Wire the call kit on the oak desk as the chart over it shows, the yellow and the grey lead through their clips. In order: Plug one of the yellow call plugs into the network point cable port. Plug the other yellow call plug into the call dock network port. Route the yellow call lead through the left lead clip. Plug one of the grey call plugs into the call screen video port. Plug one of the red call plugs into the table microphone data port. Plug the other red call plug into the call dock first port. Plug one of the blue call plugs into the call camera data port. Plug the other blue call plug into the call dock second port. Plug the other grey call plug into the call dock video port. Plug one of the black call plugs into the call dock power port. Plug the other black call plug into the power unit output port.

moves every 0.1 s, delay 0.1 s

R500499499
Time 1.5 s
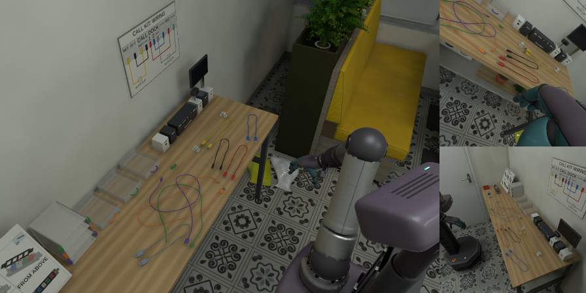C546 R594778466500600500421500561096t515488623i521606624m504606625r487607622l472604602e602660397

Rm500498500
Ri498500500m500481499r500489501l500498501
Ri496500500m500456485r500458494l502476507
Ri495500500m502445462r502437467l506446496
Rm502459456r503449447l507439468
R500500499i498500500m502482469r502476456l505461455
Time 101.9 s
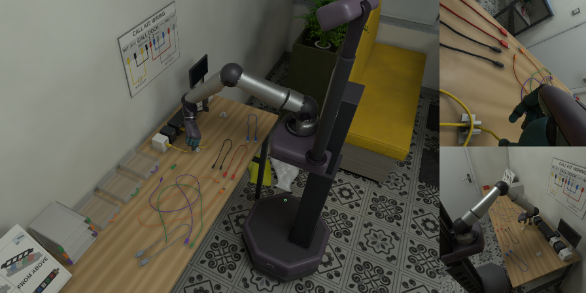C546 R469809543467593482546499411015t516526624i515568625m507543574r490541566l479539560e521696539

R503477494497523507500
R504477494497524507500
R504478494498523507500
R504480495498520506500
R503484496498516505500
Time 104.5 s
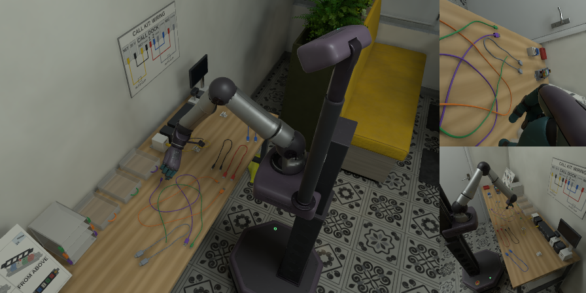C546 R445797480450587496505498400014t516526624i515568625m507543574r490541566l479539560e506680476

B497530500
B499518500
hold
hold
hold
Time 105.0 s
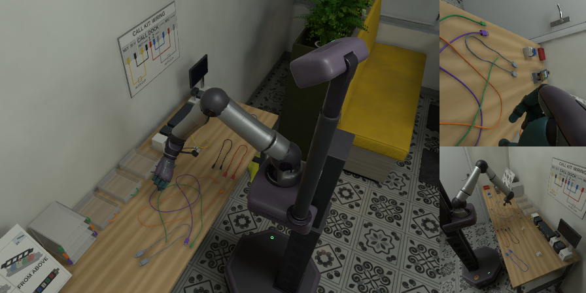C546 R440797470450586496505498400014t516526624i515568625m507543574r490541566l479539560e502680468

hold
hold
hold
hold
hold
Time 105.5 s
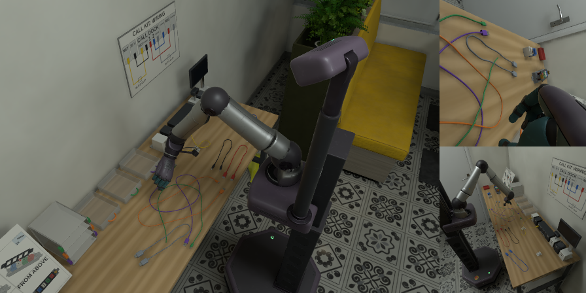C546 R440797470450586496505498400014t516526624i515568625m507543574r490541566l479539560e502680468

R499500491500497500500t499498500i500501500
R497501479500494500500
R493502462500490500500i500501500
R490503450500487500500
R488503441500484500500
R487504435500483500500
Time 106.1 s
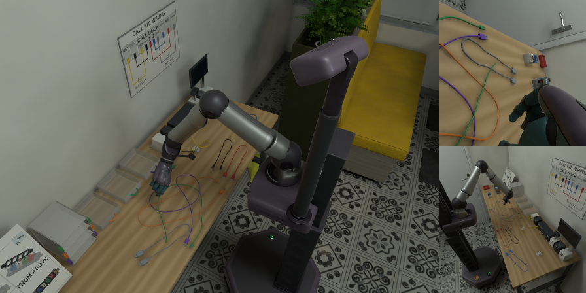C546 R438797459451587491516498401017t515524624i515569625m507543574r490541566l479539560e500681463

R487504431500482500500
R486504430500481500500
R486504430500481500500
R486504430499481500500
R486507432499482500500
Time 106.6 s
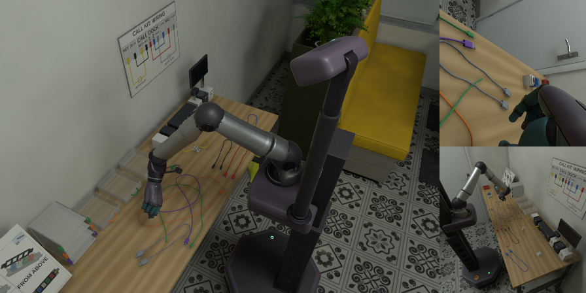C546 R432799431455587479540498408017t515524624i515569625m507543574r490541566l479539560e496687451

R487512434499483500500
R488519442500484501500
R490525451500487501500
R492525465500490501500
R495521476500493500500
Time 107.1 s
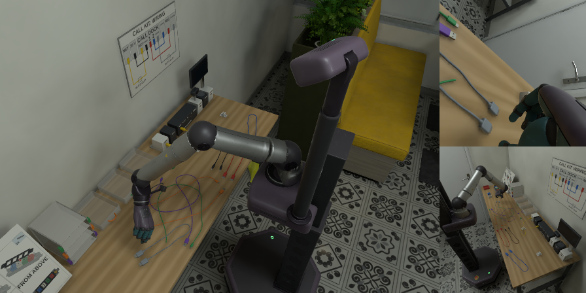C546 R427806407461587470559498419017t515524624i515569625m507543574r490541566l479539560e491700441

R497514486
hold
hold
hold
hold
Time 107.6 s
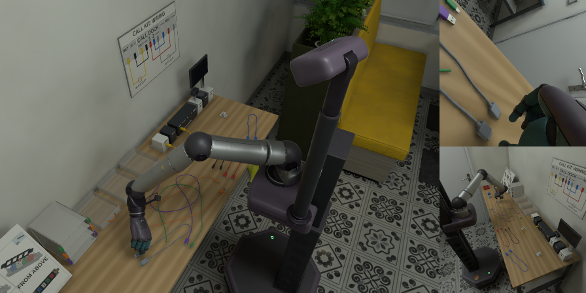C546 R426811402462587468562498422017t515524624i515569625m507543574r490541566l479539560e489704440

R502506503
R503513505499499501500
R503518505
R502519505
R502517503
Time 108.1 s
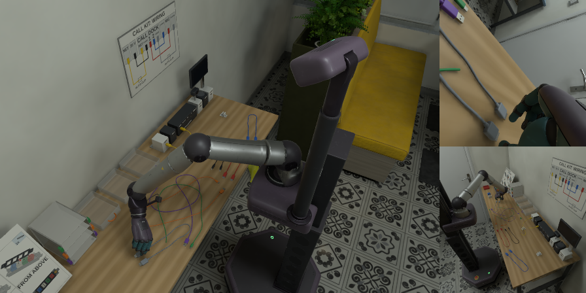C546 R426816404462586467563498422017t515524624i515569625m507543574r490541566l479539560e488707441

R502516502
R501514501
R501513500
R501509500
hold
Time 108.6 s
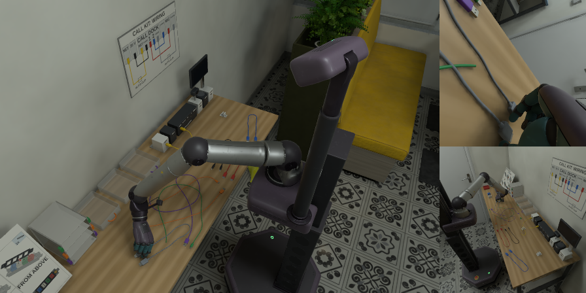C546 R426822404462586467563498422017t515524624i515569625m507543574r490541566l479539560e487712441

hold
Rt501500500
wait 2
Rt501505500i500496500
Rt501504500
Rt501505500i500496500
Rt501505500i500496500
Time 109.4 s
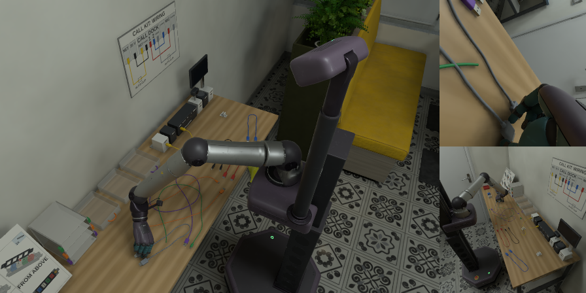C546 R426822404462586467563498422012t514527624i515566625m507543574r490541566l479539560e486712441

Ri500496500
Rt501505500i500495500
Rt502505500i501495500
Rt501501500i500498500
Rt502506498i501494498m500500499r500500499l500500499
Rt502511496i502489496m500500497r500500497l501500497
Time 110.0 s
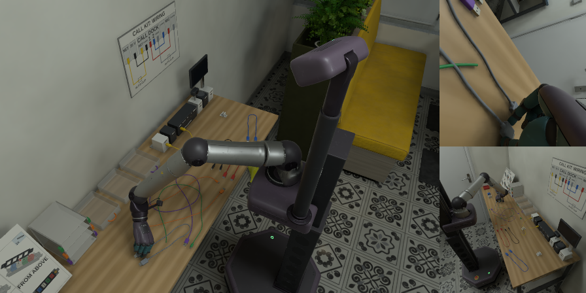C546 R426822404462586467563498422008t514530625i515562626m507543574r490541566l479539559e486712441

Rt502513496i502487496
Ri502488496m500500497r500500497
Rt502512497m500500497r500500497l501500497
Ri502488496m500500497
Rm500500497r500500497
Rm500500497r500500497l500500498
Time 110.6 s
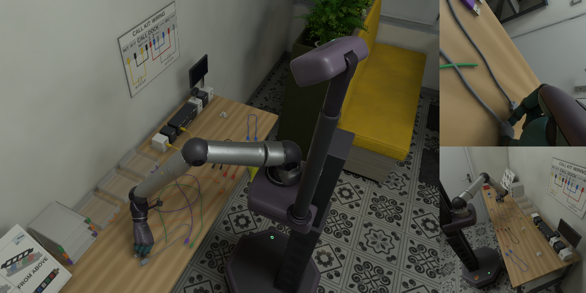C546 R426822404462586467563498422006t514532624i515561625m507544568r491540560l480539554e486712441

hold
Rm500500497r499501498l500501498
hold
R502495501t503518494i503482493m500500497l500501499
R502484501t503520493i504480492m500501498r500501499l500501499
R502473501501503499500t503518494i503483494
R501463500502509498500t502512497i502489497m500501499r500501499l500501499
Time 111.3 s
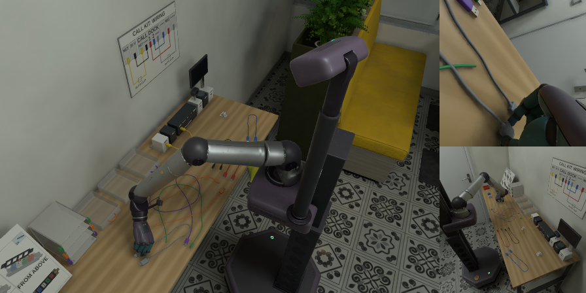C546 R426819404462586467563498422006t514532624i517561625m507545563r490542557l479541552e487709441

R501465499504515496500t501509498i500491498r500501499
R501472498505520495500
R501481497506523494500i501490497
R501487497506524494500
R501490498506525494500
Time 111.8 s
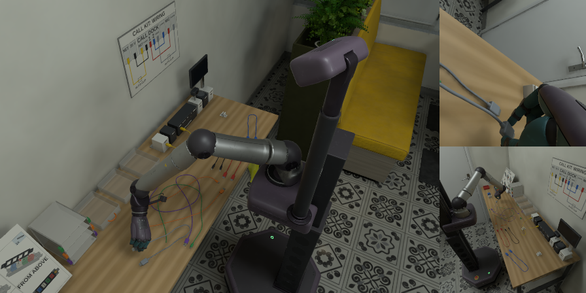C546 R426809404461591483541500409007t514531624i516561626m507545563r490543556l478541551e493697437

R501491498506525494500
R501491498506525494500
R501491497506524495500
R501491497506524495500
R500491498506524495500
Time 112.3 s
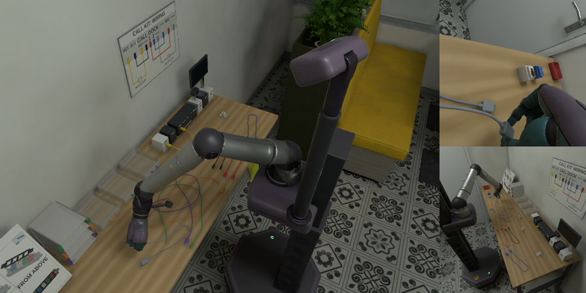C546 R426806403466594502509506401007t514531624i516561626m507545563r490543556l478541551e499691430

R500491498506525494500
R500491498506525494500
R500491498505525495500
R500491498504525496500
R500490499504525498500
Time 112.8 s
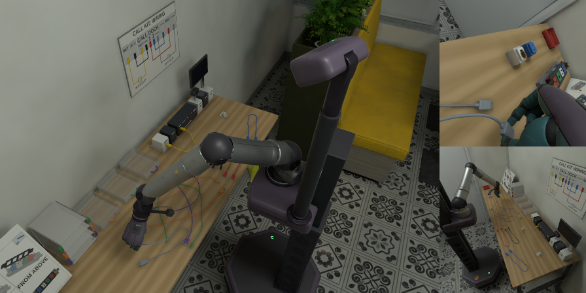C546 R426803403478596519477514404007t514531624i516561626m507545563r490543556l478541551e505689421

R500489499503526498500
R500489500502526499500
R501489500501526500500
R501489501501526502500
R501489501501526502500
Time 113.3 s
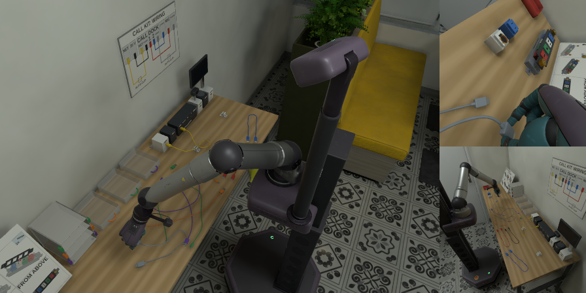C546 R426799403488595528445517418007t514531624i516561626m507545563r490543556l478541551e513688411

R501489501501526502500t503510497i501491497
R501489501501526502500
R500488501501526503500
R501487501501526503500
R502485503501526503500
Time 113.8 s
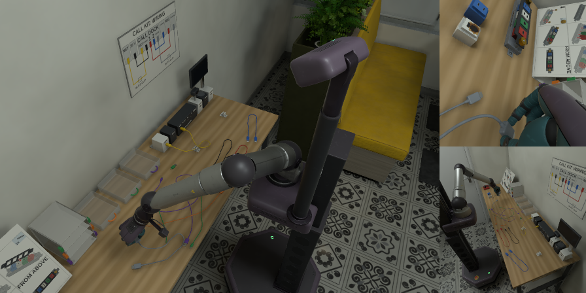C546 R426795404496595532420515443007t515531624i516561625m507545563r490543556l478541551e522692399

R503482504502525503500t501511497i502490497
R504478507503525504500t500510497i501491497
R506473510504525504500t501512497i502488496e529524470
R508467513505525505500t501514496i502486495
R510462516506525505500t502516495i503484495
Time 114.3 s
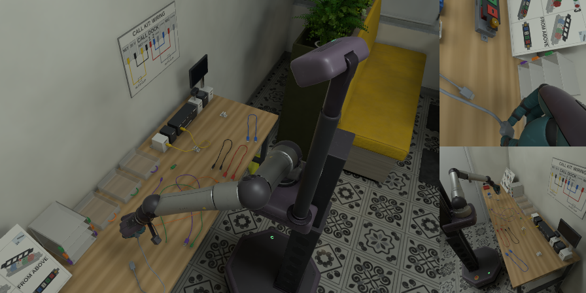C546 R428786407503593535404513473007t515531624i516561625m507545563r490543556l478541551e533700387

R512459518507525506500t502518494i503482494
R512457520508525506500t502520493i503481493e524534477
R513457523508525506500t503521493i503480492e518554476
R514456526508525505500e509584477
R516455529508525505500e495606485
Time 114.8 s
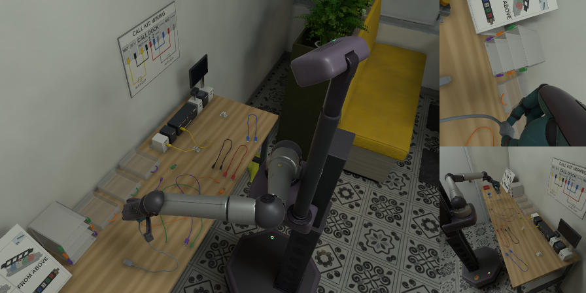C546 R432770416509590542401506508006t514532624i518561626m507545563r490543556l478541551e542716377

R520454532507524505500e479616501
R524456536506523504500e471597512
R528460543505521503500e473561515
R531463550504519501500e480525512
R534469558502516500500
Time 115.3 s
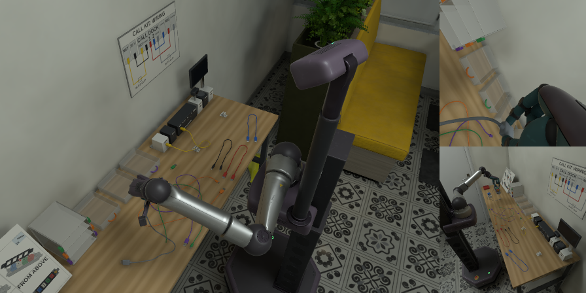C546 R441753430517587546408498538006t513532624i519561626m507545563r490543556l478541551e535748379

R535472562501514500500t505521493
R536474563500512500500t506519494i500482493
R535476561500511499500t506521493i500480492
R533478557500511499500
R528482549501509499500
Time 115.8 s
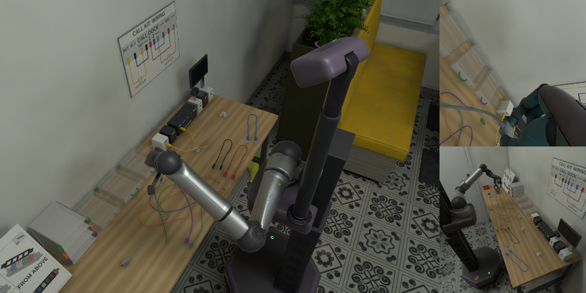C546 R455743454525587542415498553006t517532624i515561625m507545563r490543556l478541551e530744381

R522486538501507500500t502518494i503484494
R515490525t500512497i501490497l500501500
R509494514500503500500t499509497i501492497
hold
Ri501491497
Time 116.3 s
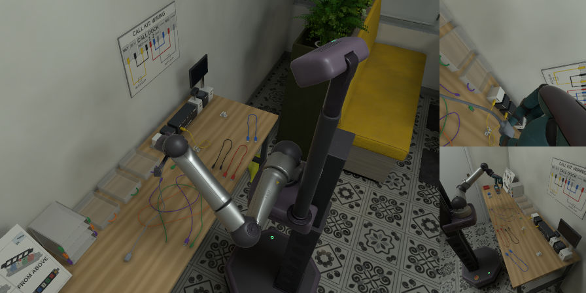C546 R461739464528587541419498559007t516531624i515562625m507545563r490543556l478542551e527742382

hold
hold
hold
hold
hold
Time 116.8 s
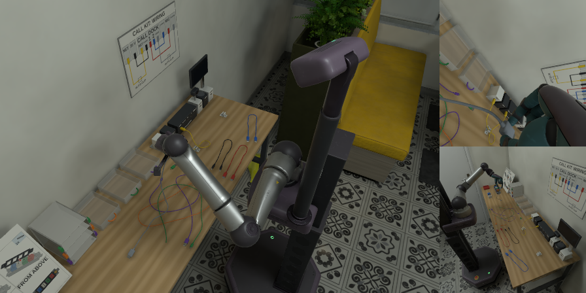C546 R461739464528587541419498559007t516531624i515562625m507545563r490543556l478542551e527742382

hold
hold
hold
hold
hold
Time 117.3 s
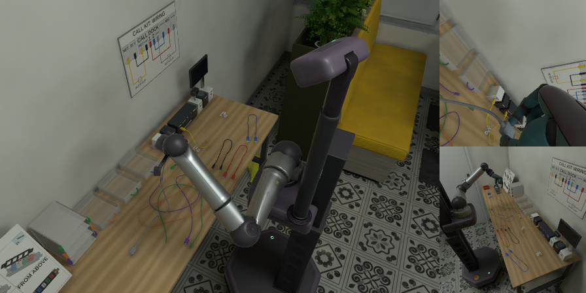C546 R461739464528587541419498559007t516531624i515562625m507545563r490543556l478542551e527742382

Rt499509498
hold
hold
hold
hold
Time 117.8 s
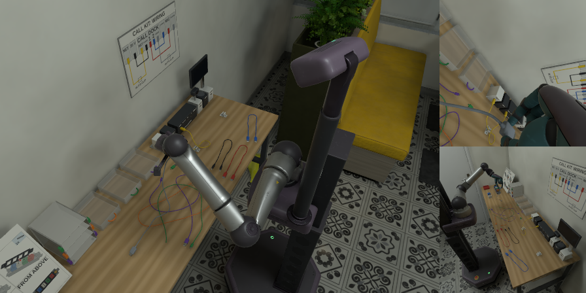C546 R461739464528587541419498559007t514531624i515562625m507545563r490543556l478542551e527742382

hold
hold
hold
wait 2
B500496500
B500487500
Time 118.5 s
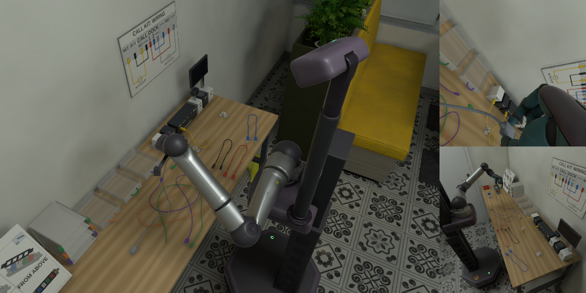C546 R461739464528587541419498559007t514531624i515562625m507545563r490543556l478542551e527742382

B500476500
B500465500
B501455499
B501447499
B501440499
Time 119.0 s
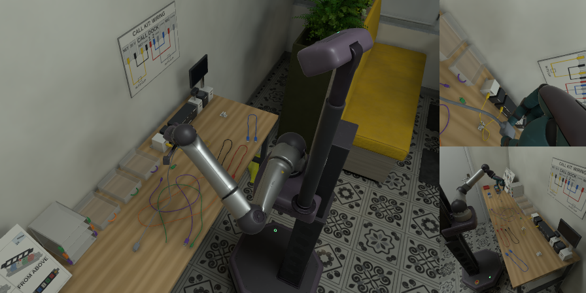C546 R469739482528587541419498559007t514531624i515562625m507545563r490543556l478542551e535742399

B500435500
B500431499
B500429499
B501429499
B501430499
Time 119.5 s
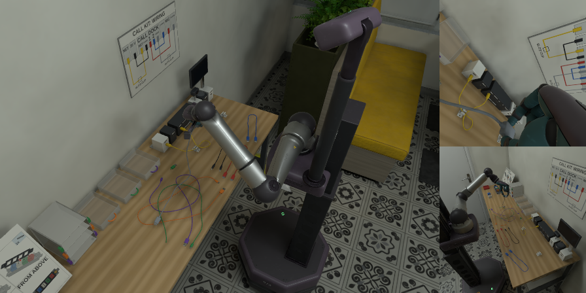C546 R485739513528587541420498559007t514531624i515562625m507545563r490543556l478542551e551742431

B501434499
B500439499
B500446500
B500454500
B501463500
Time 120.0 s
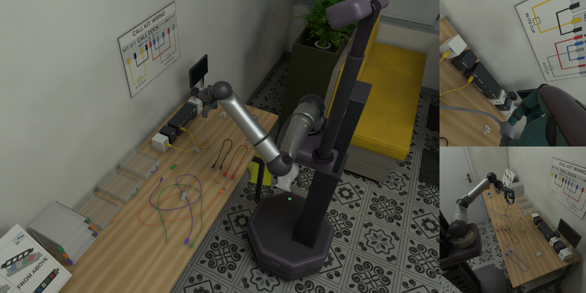C546 R499739540528587541420498560007t514531624i515562625m507545563r490543556l478542551e565742458

B501473499
B500484500
hold
hold
hold
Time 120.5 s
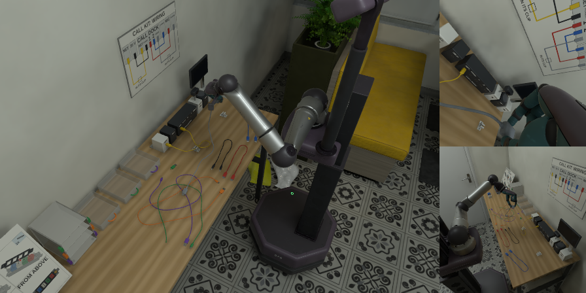C546 R503739547528587541420498560007t514531624i515562625m507545563r490543556l478542551e568742465

hold
hold
hold
hold
hold
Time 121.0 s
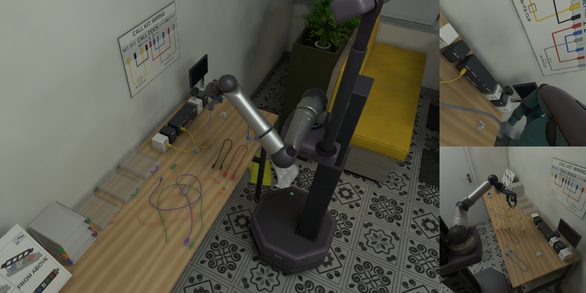C546 R503739547528587541420498560007t514531624i515562625m507545563r490543556l478542551e568742465

hold
hold
hold
hold
hold
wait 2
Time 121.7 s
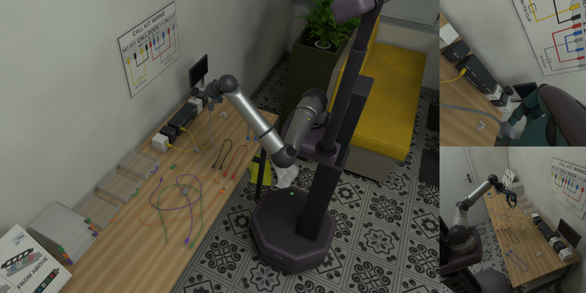C546 R503739547528587541420498560007t514531624i515562625m507545563r490543556l478542551e568742465

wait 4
R507500510500499500500
R514500520500498500500
R523501534500497500500
R530501544500496500500
R534501552500496500500
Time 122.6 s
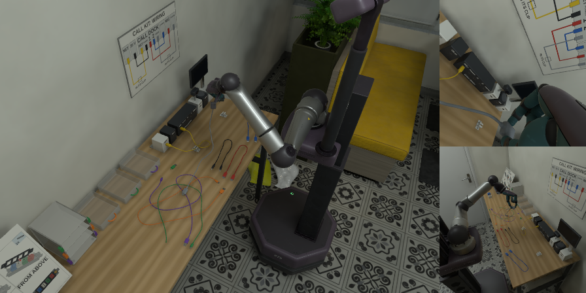C546 R506739553527587541418498558007t514531624i515562625m507545563r490543556l478542551e567740465

R537501556500495500500
R538502558501495500500t501512497i502488497
R536506558501495500500t501514496i502486496
R525520553501496500500t501516495i503484495
R513536546501497500500t501518494i503482494
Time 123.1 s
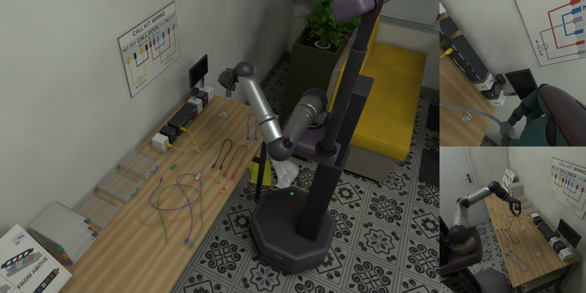C546 R520741575525587543415498552007t514532624i515561625m507545563r490543556l478542551e561732469

R498551537500497500500t502520493i503480493
R489560530t503521492i503480492
R483565526
R481567524500499501500e484534514
R480568523e485537515
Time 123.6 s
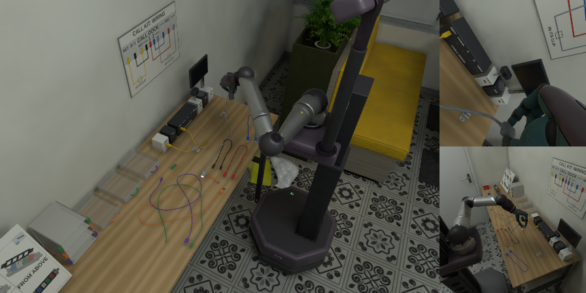C546 R517761589524587544413499550006t513532624i515561625m507545563r490543556l478542551e554737474

R480568522501498501500e487539516
R480568522e488538518
R479568522e488537521
R480569523500499501500e489539522
R481568524e486528525
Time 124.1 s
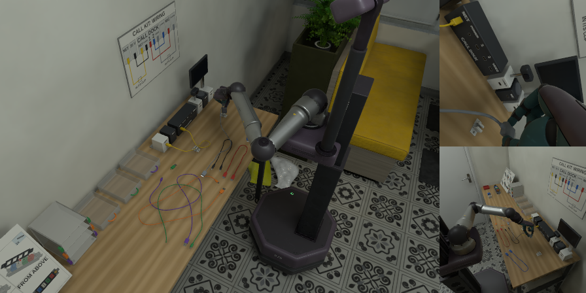C546 R509788598523586545412498548006t513532624i515561625m507545563r490543556l478542551e549752481

R488563529499498501500e482518527
R496555535e477506531
R508543542t505520493e474502536
R517532547e474503540
R522521547e476503540
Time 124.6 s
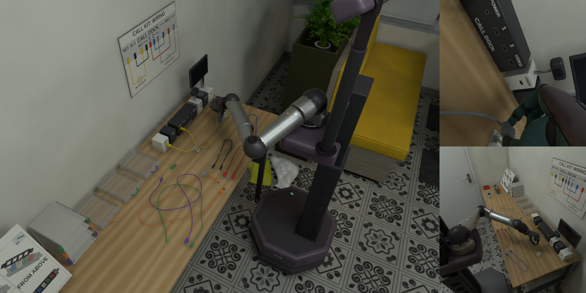C546 R506810611522587545412498547006t513532624i515561625m507545563r490543556l478542551e540756494

R523514545e478501540
R520508537t502515496i502486495e483501534
R517505529t501509497i501491497e488503527
R511502518
R507501510
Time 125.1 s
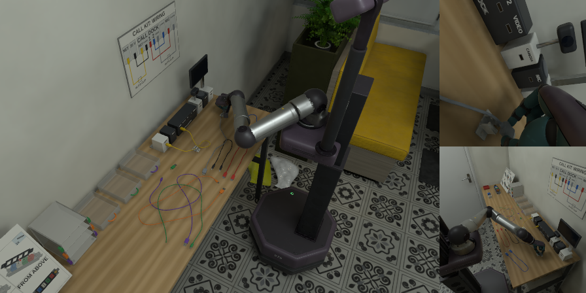C546 R513816626522587545412498547007t514531624i515561625m507545563r490543556l478542551e533757507

hold
hold
hold
hold
R501499500501504500500t502513497i502488496
R501499499501509500500i502487496
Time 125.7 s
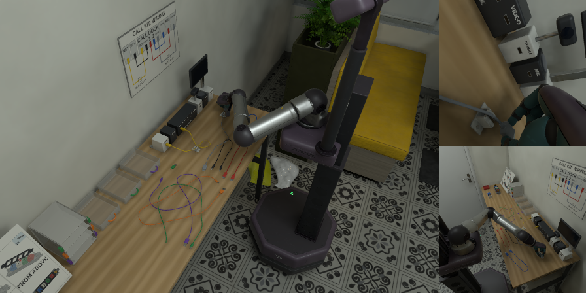C546 R514816628522587545412498547007t514531624i515561625m507545563r490543556l478542551e533757508

R502500499501514500500t502514496
R502501499501516500500
R502502499501514500500
R501504500501510500500e497483500
R501506500
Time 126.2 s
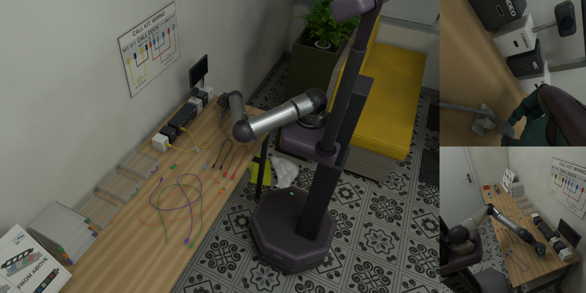C546 R515816627529586541421497561007t514532624i515561625m507545563r490543556l478542551e531747507

R501508500
R502509500
R502509500
R502507500
hold
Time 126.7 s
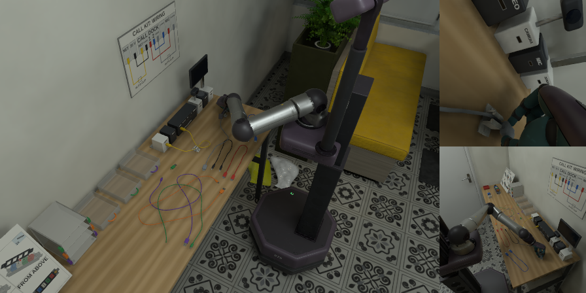C546 R515820627531586541423497564007t514532624i515561625m507545563r490543556l478542551e531749507

hold
hold
hold
R502500503500495500500
R502500505499489500500
R503500508499482500500e506537506
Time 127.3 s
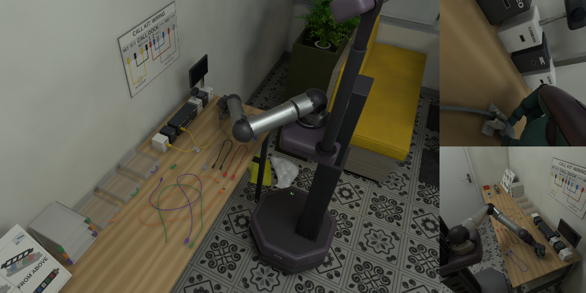C546 R515820627530586541422497562007t514532624i515561625m507545563r490543556l478542551e532752507

R504499510499478500500e503532512
R504499511500476500500t502514496i502485495e500525519
R504499511500475501500t502517494i503482493e496515523
R504499511500475501500t503520493i504479492e494510528
R503499511500475501500t503523492i504477491e492505532
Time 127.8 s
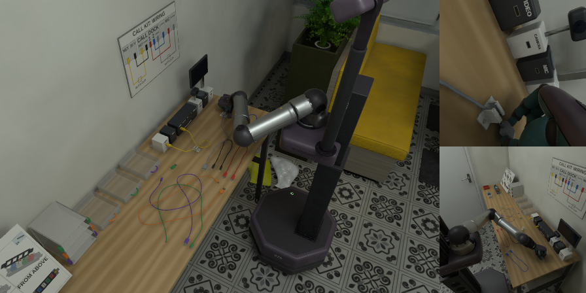C546 R516821631517586548407498537006t514532624i515561625m507545563r490543556l478542551e532762514

R503498512500475500500t504526490i505475489
R502497514500475500500t504528488i505472487
R501496516499475500500
R500495517499475501500e498514544
R499495517499475501500t503525491i505474489
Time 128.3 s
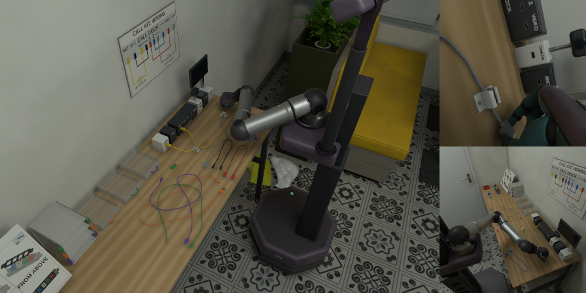C546 R515820636500586550400499503005t514533624i515561625m507545563r490543556l478542551e530765528

R498494517500475501500t504527489i506472487
R497494517500475500500t503525491i505475489
R496494517500475500500t503527489i505473488
R494493517499475500500t503525490i505475489e504504546
R494492516500475500500t503522492i504477491e506504545
